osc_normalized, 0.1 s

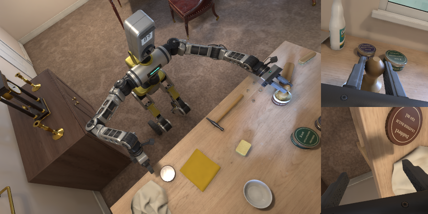R 499 -409 56, 31 -13 -94, 95 2 31, 98. L 738 350 138, 98 -2 -21, -2 -100 0, 32. Camera 830 -307 927, -52 17 -84, 63 74 -24

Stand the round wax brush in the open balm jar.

[0.000, 0.000, 0.000, 0.000, 0.000, 0.000, -0.79, -0.001, 0.032, 0.000, -0.001, 0.000, 0.005, 0.72]
